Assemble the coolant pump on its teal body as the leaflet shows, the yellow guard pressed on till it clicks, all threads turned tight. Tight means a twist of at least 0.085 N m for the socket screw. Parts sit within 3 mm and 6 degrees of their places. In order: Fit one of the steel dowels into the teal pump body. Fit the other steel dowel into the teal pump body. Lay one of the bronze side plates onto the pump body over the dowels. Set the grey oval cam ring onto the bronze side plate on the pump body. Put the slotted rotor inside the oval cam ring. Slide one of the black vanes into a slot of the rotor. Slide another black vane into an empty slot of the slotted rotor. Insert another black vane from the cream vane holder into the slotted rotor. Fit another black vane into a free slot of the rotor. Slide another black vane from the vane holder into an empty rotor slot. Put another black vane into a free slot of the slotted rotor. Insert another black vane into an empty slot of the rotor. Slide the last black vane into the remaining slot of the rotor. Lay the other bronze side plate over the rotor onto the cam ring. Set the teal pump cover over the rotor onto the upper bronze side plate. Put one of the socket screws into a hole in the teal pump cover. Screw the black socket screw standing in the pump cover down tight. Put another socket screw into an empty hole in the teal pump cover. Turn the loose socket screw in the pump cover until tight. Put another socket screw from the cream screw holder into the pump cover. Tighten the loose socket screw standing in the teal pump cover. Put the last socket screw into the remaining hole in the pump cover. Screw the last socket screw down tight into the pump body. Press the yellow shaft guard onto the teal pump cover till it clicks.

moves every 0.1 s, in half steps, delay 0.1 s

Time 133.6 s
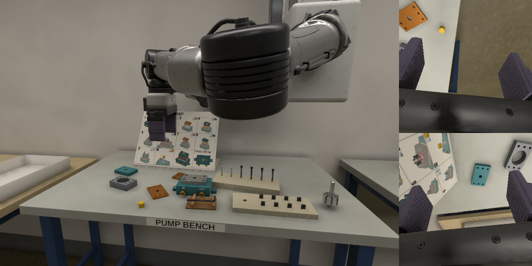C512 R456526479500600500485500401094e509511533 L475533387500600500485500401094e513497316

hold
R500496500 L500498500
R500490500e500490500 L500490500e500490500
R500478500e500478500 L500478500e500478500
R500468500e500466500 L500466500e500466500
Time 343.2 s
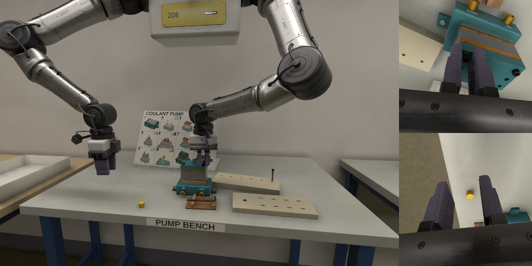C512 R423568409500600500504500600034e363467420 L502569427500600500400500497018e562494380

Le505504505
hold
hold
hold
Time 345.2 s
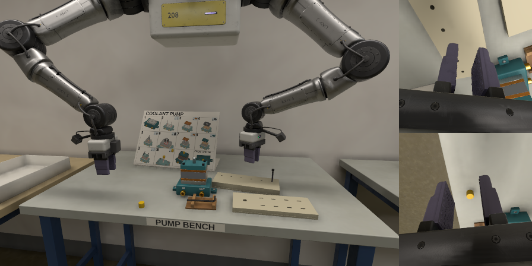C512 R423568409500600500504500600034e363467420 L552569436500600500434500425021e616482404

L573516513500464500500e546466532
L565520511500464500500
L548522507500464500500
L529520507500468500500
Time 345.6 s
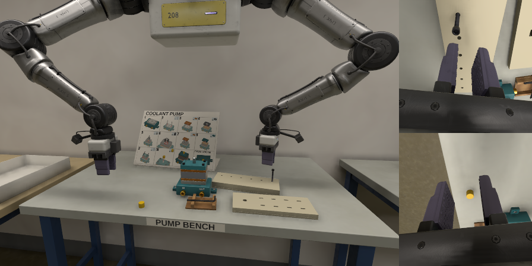C512 R423568409500600500504500600034e363467420 L566573439500600500457500410021e625476411

L514512503500480500500
hold
L500500500
hold
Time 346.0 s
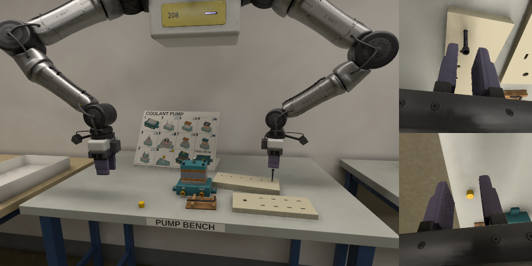C512 R423568409500600500504500600034e363467420 L569575439500600500469500405021e626476412

L498502500
L498510500
L500518500
L500520500
L500516500
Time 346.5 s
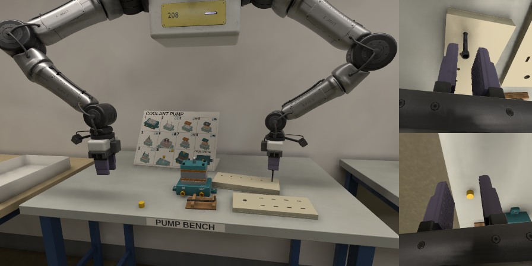C512 R423568409500600500504500600034e363467420 L569578439500600500468500405021e624478413

hold
hold
L500500500500500500479
hold
hold
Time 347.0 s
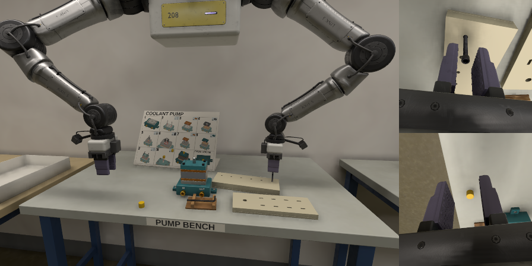C512 R423568409500600500504500600034e363467420 L569580439500600500469500405021e624478413

hold
hold
hold
hold
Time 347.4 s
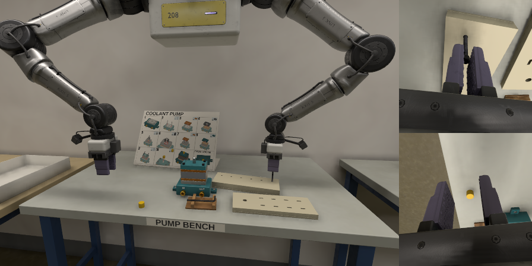C512 R423568409500600500504500600034e363467420 L569580439500600500469500405009e624478413

hold
L500488500
L500474500
L500464498
L496458499500496500500
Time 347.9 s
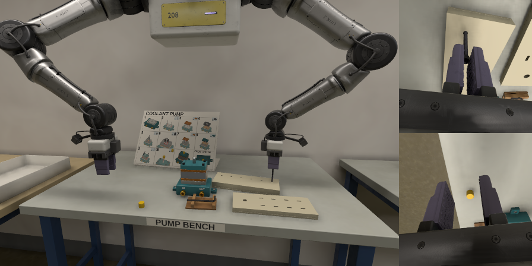C512 R423568409500600500504500600034e363467420 L569575439500600500469500405009e626476413

L471454501500484500500
L442452501500470500500e488514499
L416458500500462500500e470536497
L406464498500462500500e459548500
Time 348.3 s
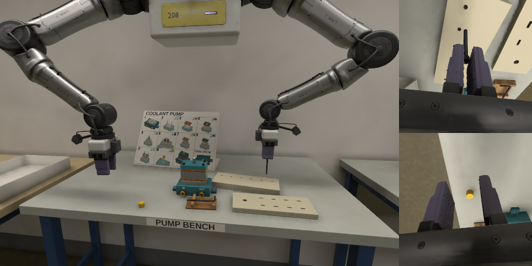C512 R423568409500600500504500600034e363467420 L558565439500600500487500401009e624478413

L403468502500462500500e450556504
L402470499500462500500e443560507
L402470499500462500500e438562510
L402470499500460500500e431562512
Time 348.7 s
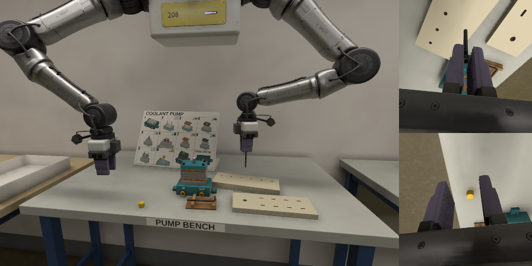C512 R423568409500600500504500600034e363467420 L537558439500600500516500401009e612491414

L402472499500460500500
L402472499500462500500
L402472499500462500500
L402472499500462500500
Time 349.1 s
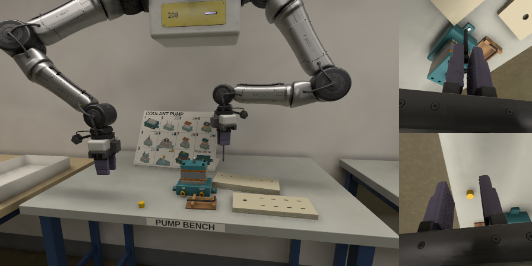C512 R423568409500600500504500600034e363467420 L516552439500600500544500410009e595503419

L402472499498462501500e407544527
L401476501498462501500e405538527
L403486500500462500500
L412500500500462500500
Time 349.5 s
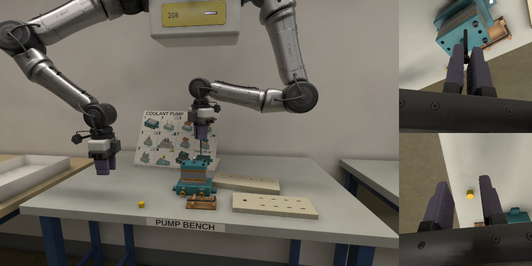C512 R423568409500600500504500600034e363467420 L495547439500600500568500427009e574512426

L436516499500462500500
L465528500500464502500
L487522501500478502500
hold
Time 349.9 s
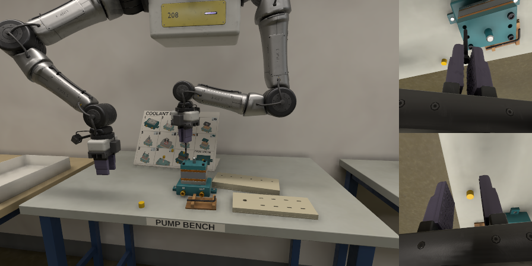C512 R423568409500600500504500600034e363467420 L485551439500600500584500445009e566514433

hold
hold
L500504500
L500508500502500499500
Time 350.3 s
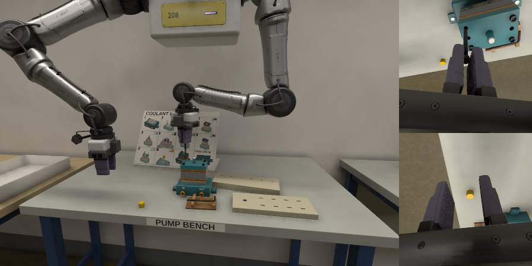C512 R423568409500600500504500600034e363467420 L485552439500600500584500445009e566514433

L500512500
L500514500
L500520500
L502524500
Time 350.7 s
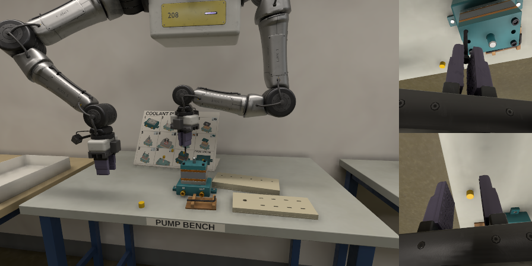C512 R423568409500600500504500600034e363467420 L485555439500600501584500445009e566514433

L500524500
L500522500
L500524500e499500494
L500528498
